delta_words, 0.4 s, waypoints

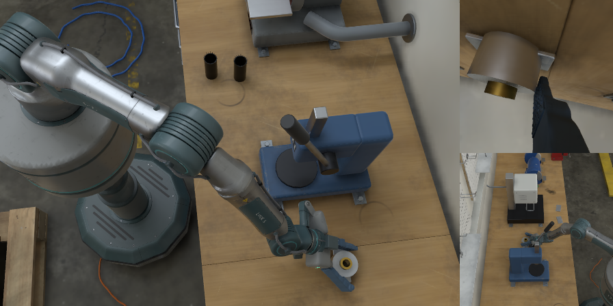R 324 1146 171, 81 58 -5, 7 -1 100, 90. Camera 1179, 0 93 37, 100 0 0

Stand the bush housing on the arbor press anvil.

R right 1 down 2 near 2 cw 1 close 30
